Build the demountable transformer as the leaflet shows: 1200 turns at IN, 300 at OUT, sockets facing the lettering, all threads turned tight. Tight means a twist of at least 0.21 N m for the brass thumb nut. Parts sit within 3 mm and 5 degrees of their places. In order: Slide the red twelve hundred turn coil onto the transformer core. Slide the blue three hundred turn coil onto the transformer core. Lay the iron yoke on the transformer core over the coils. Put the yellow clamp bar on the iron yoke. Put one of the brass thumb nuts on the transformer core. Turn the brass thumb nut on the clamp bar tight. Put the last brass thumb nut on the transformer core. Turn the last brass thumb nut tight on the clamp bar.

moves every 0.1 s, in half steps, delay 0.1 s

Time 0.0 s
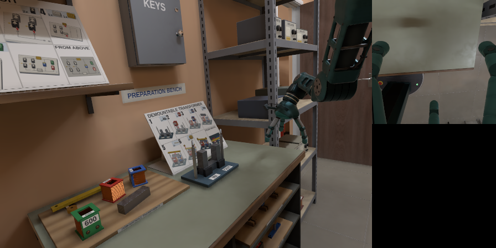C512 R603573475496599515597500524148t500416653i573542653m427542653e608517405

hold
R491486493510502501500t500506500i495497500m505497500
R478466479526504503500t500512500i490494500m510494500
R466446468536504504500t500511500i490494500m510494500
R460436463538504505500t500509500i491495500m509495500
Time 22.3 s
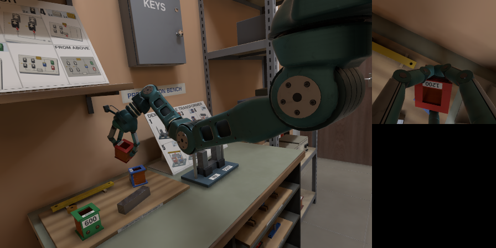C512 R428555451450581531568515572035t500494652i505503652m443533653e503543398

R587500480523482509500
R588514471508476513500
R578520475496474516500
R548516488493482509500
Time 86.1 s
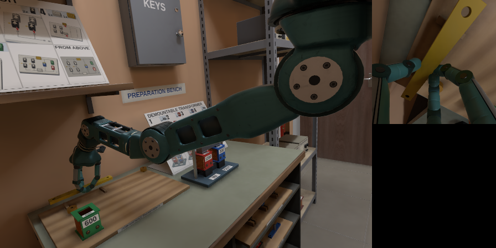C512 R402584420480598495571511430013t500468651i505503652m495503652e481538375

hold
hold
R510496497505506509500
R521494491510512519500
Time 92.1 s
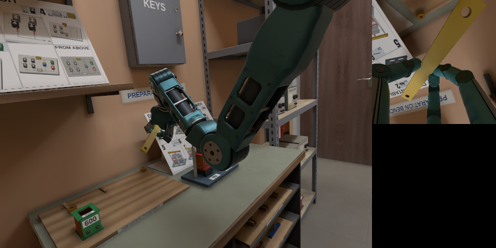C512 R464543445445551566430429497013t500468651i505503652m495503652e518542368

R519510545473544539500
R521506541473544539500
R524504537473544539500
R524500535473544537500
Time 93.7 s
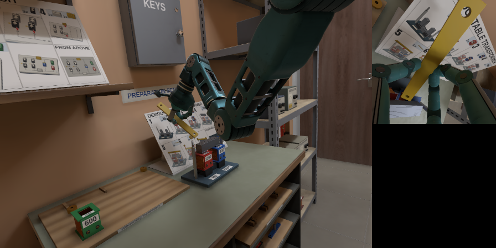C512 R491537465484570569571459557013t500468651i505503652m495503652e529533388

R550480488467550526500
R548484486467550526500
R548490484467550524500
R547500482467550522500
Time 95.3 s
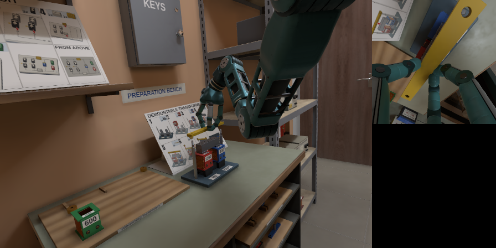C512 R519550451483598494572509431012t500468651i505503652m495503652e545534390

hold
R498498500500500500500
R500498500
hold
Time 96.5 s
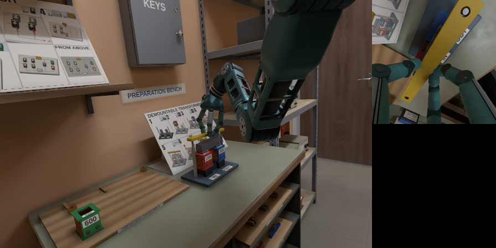C512 R519555451482598494571508430012t500468651i505503652m495503652e545536388

hold
R500498500498498498500
R502498500
R502498500500498498500
R500500498502500496500
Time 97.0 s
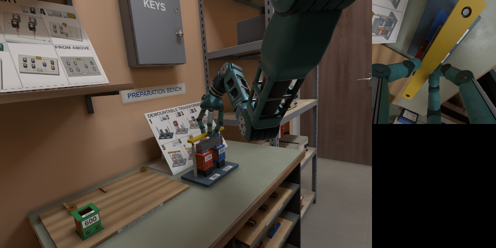C512 R519555451483598493572507431013t500468651i505503652m495503652e545536388

R498502498504500497500
R498502498505500495500
R500500498
hold
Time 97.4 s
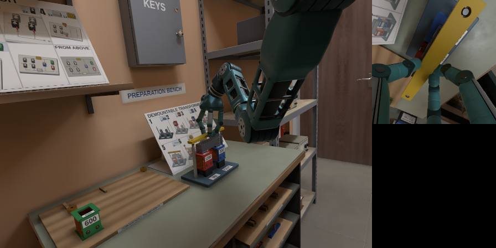C512 R519555451486599495572507431013t500468651i505503652m495503652e545536387

hold
R502510500497500506500
R502518500497500510500
R502518500
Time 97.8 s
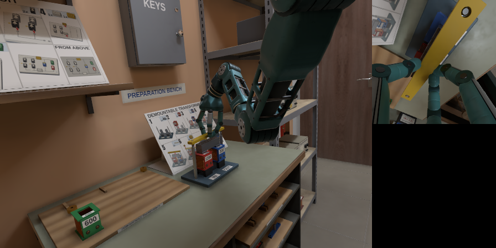C512 R519556451486599495572507431013t500468651i505503652m495503652e545537387

R500510500
hold
hold
hold
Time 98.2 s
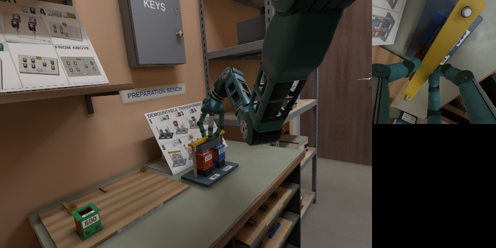C512 R519559451483598494572508431013t500468651i505503652m495503652e546538386

R500500500t500488500i504502499m495503500
Rt500484500i507504500m493504501
Rt500484500m493504501
Ri507504501m494503501
Rt500502500
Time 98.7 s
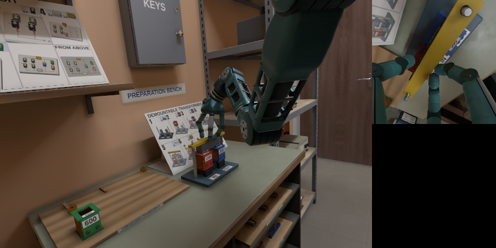C512 R519559451483598494572508431029t500455651i510506652m490506652e546538386

Rt500505501
Rt500505501i501500500
hold
hold
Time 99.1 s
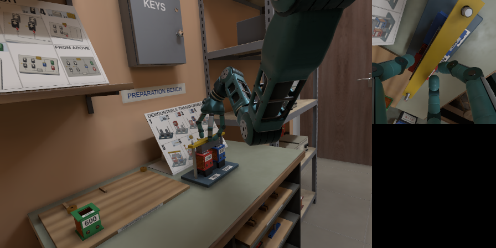C512 R519559451483598494572508431034t500457652i514508653m486508652e546538386

hold
R502480498
R502462496
R502468498
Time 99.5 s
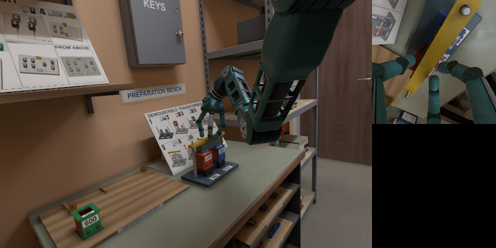C512 R519556451483598494572509431033t500457652i514508652m486508652e546537386

hold
R500498500498500500500
hold
R495496495504500500500t500513500i512507500m488507500
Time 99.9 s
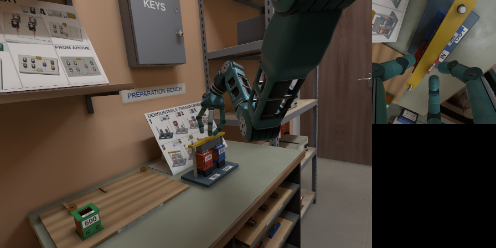C512 R519553451483598494572508431033t500457652i514508652m486508652e546536388

R471476474525498507500
R442456451547494512500i510506500
R416458431555490515500
R398472427552488516500
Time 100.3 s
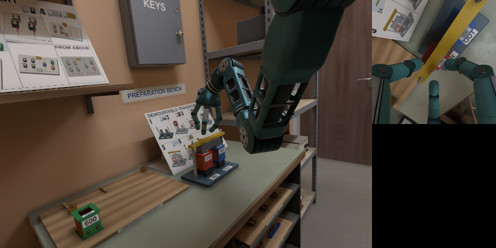C512 R511547445478596515573527437041t500470652i525514652m475514652e544541381

R391492432542486515500
R388506440535484514500
R388518446527482511500
R387524448523482511500
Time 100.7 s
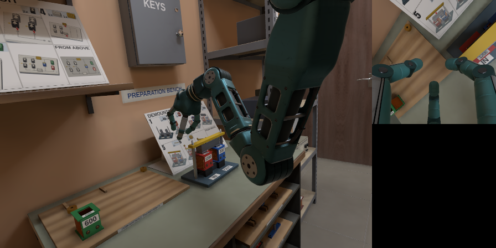C512 R491546434468587538575548454042t500470652i526515652m474515653e539551360

R387528452519480510500
R387532454515478508500
R387534456511478505500
R386536458507478505500
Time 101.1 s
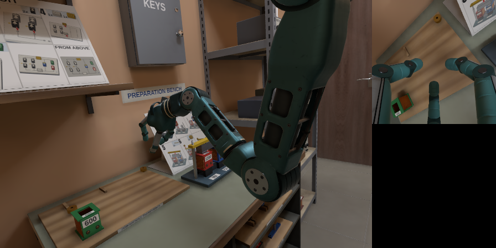C512 R463552423456578544577558474042t500470652i526515652m474515653e537553350

R384536460505478505500
R384536460506476503500
R386536460504476500500
R386538460502476498500
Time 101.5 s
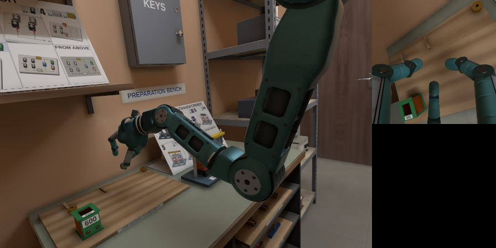C512 R439559415448575540579560490043t500470652i526515652m474515653e531552350

R386540460502476498500
R386542460500476496500
R388546458499476492500
R394552457499476488500
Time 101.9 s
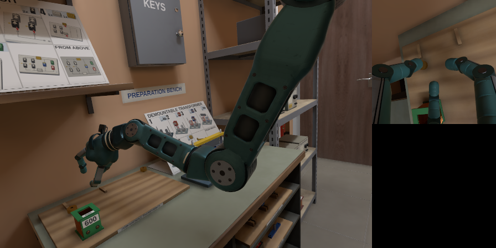C512 R415568406444577532582558504043t500470652i526515652m474515653e518547353

R409568455500474486500
R427576457498476486500
R459550473497484490500
R485516492
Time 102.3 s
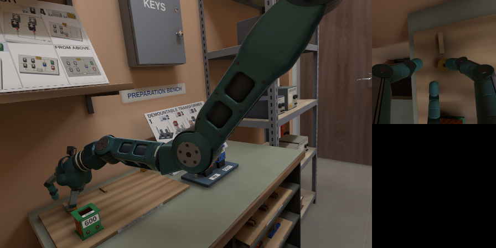C512 R397582397448582523585549518043t500470652i526515652m474515653e502538357

R500500500
hold
R502500500500500500500t500510500i510506500m508495500
Rt500508503i511506501m507496502
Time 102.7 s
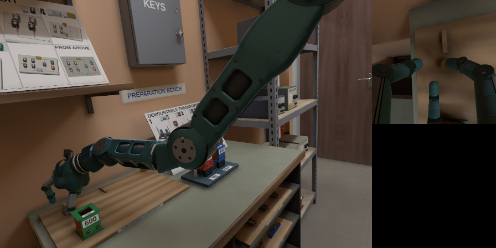C512 R397583397448583521585549519042t500471652i526515652m475515653e500536358

Rt500508502i511507500m507496501
Rt500511501i511507500m507496501
Rt500513498m508496500
Rt500511498m508495500
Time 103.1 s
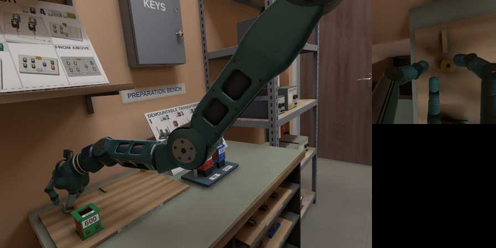C512 R396583397448583522585548519038t500484655i540523653m483510654e500536358

Rm508495498
hold
hold
hold
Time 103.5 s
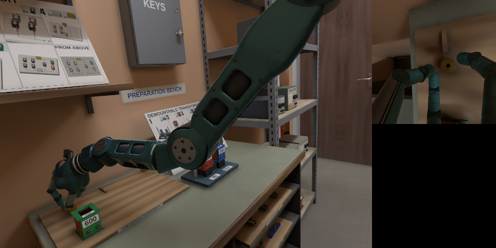C512 R396583397448583522585548519029t500492653i543525653m491505653e500536358

R498520502
R498538502
R500538502
R502524502
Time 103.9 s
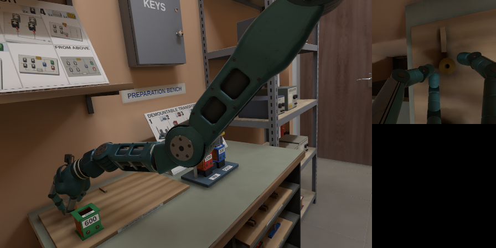C512 R396588397448583521585548519028t500492653i543525653m492505653e499534359

R503516504
R503510506
R503506506
hold
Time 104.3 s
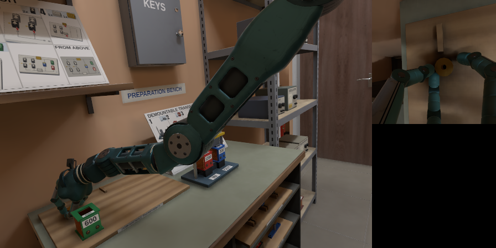C512 R397591398448583522585548519028t500492653i543525653m492505653e498533360

hold
Rm502499500
Rt500503500i498499500m503498500
Rt500504500i496497500m504497500
hold
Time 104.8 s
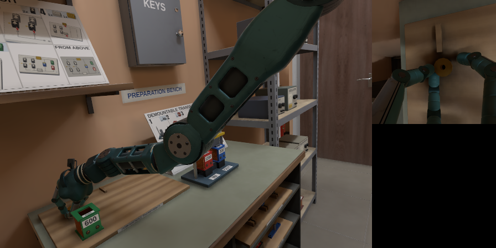C512 R397591398448583522585548519027t500492653i542525653m493504653e498533360

Ri496497500
Ri495497500
hold
Ri495497500
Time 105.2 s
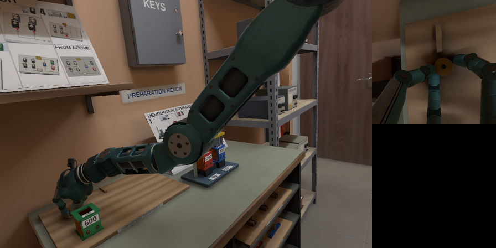C512 R397591398448583522585549519022t500493654i537521653m493504654e498533360

Ri495497500
Ri495497500
Rt500504498i499499499m504498498
Rt500509496i493496498m510494494
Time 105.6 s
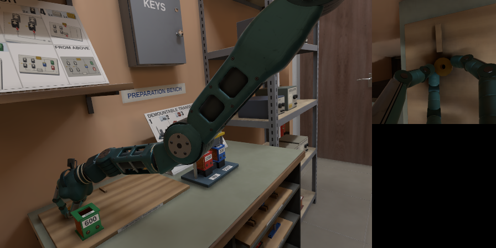C512 R397591398448583522585549519019t500493654i533519653m493504654e498533360

Rt500513493i486492496m516491490
Rt500514492i485491495m517490488
Rt500512494i489493497m515491491
hold
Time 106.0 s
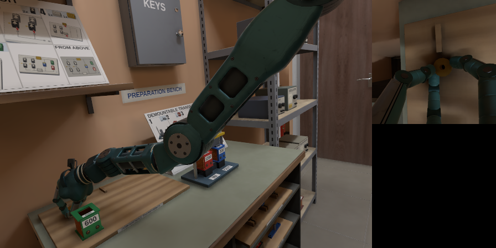C512 R397591398448583522585548519016t500494653i532518652m494504654e498533360

Rt500511494
hold
R500498500
R498492500
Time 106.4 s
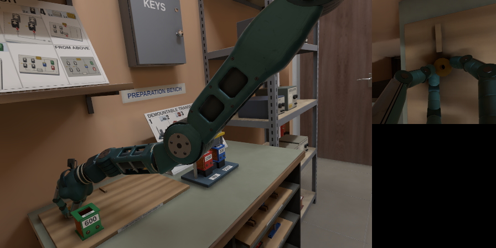C512 R397591398448583522585548519017t500494653i532518652m494504654e498533360

R498482500
R500466500
R502458500
R502470500
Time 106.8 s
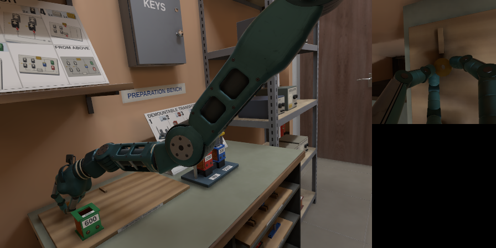C512 R397586398448583522585548519017t500494653i532518652m494504654e499534359

R500488500t500512493i488493496m515491490
Rt500513492i486492495m517490488
Rt500515492i485491495m519489487
R505496505502500502500t500515492i484491495
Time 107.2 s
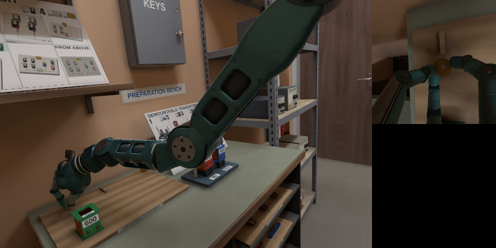C512 R397584398448583521585548519016t500494653i532518652m494504654e500535359

R529486528507502509500m519489487
R558478553512506516500
R579480560514508516500
R588486555515508512500
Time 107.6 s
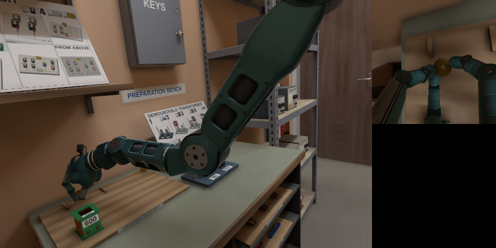C512 R405581405443577528582553520016t500494653i531518652m494503654e506540359

R589492547513508508500
R589496543510508503500
R592500541506508499500
R593500544504508497500
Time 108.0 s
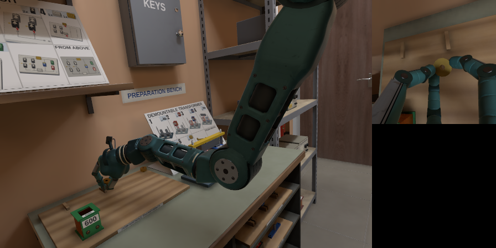C512 R424579415442572537581555520016t500494653i531518652m494503654e521548355

R593500544503508494500
R591500543501506492500
R591502545497504492500
R591500547493502491500
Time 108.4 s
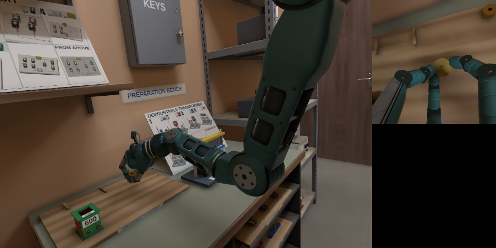C512 R444579424446574541584552517016t500494653i531518652m494503654e531552353

R591500549489498491500
R583500548489496493500
R552500533493498495500
R519500512
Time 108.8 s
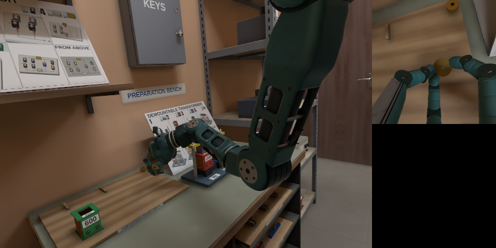C512 R462579433450579535586549514016t500494653i531518652m494503654e536551357

R500500500498500498500
hold
hold
R500498500
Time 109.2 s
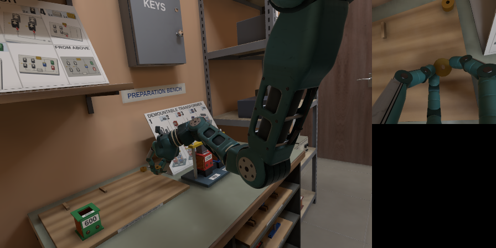C512 R463579434451580534587548514016t500494653i531518652m494503654e537551358

R500490500e500492500
R500478500e500480500
R500464500e500466500
R500454500e500458500
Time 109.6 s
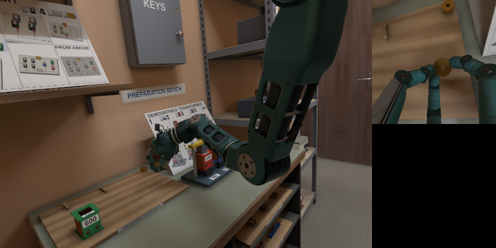C512 R463576434451580534587548514016t500494653i531518652m494503654e537549358

R500446500e500456500
R500450500e500458500
R500456500e500460500
R500460500e500460500
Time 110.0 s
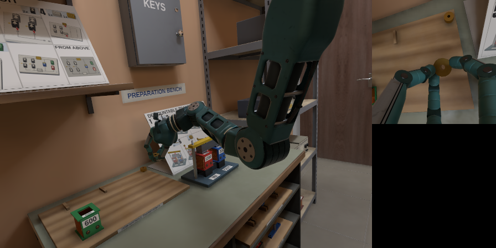C512 R463566434451580534587548514016t500494653i531518652m494503654e536540359

R500460500e500460500
R500460500e500460498
R500462500e500460498
R500462500e500460498
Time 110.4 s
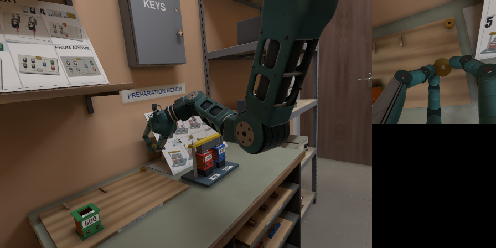C512 R463557434451580534587548514016t500494653i531518652m494503654e536532359

R500460498e500460498
R500460498e500460498
R500468500e502460498
R500482500e502470498
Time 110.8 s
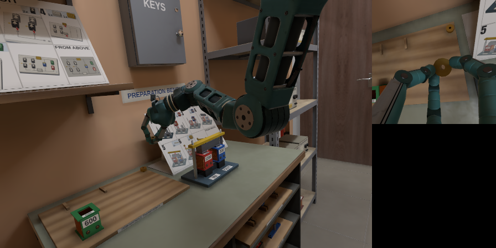C512 R463549434451580534587548514016t500494653i531518652m494503654e536523359

hold
hold
hold
hold
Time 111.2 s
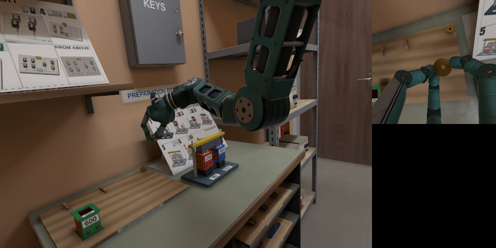C512 R463548434451580534587548514016t500494653i531518652m494503654e537520358

hold
R535494512510510497500
R569492527521522494500
R592492537523526493500
R596492542521524493500
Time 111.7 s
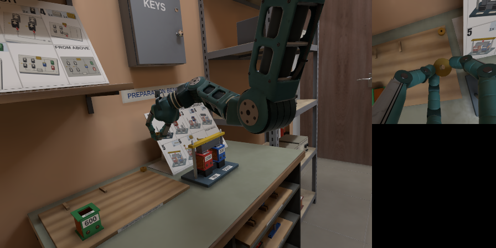C512 R470547437455578543589545510016t500494653i531518652m494503654e539521355

R599492546515522492500
R597492550509518493500
R596492552503514494500
R596492552499512496500
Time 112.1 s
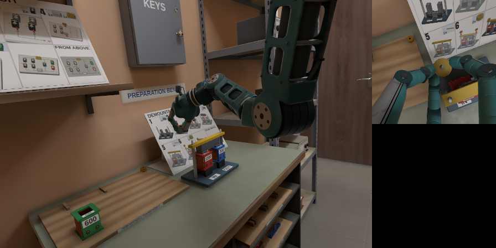C512 R491545446467575558592540501016t500494653i531518652m494503654e544522351

R598494552494508497500
R598496554490502501500
R598498556483496504500
R594504554477492509500
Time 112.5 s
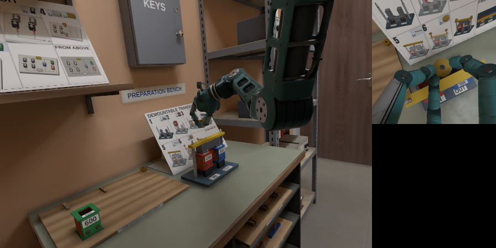C512 R512544457471577557592539495016t500494653i531518652m494503654e548520359

R581510546472488511500
R560516536472486511500
R532522520483492508500
R509524505
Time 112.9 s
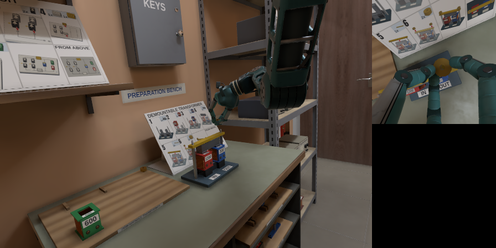C512 R529546466460583539589545495016t500494653i531518652m494503654e557512377

R499516496
R499504496500500498500
hold
hold
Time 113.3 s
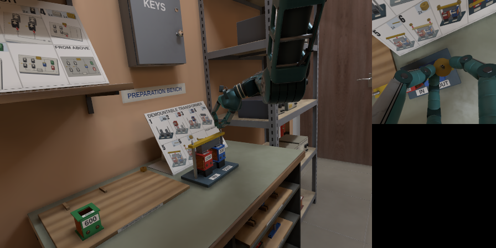C512 R530550466459583536588546494016t500494653i531518652m494503654e558511379

hold
hold
R498504500496500498500
R496508500493500495500
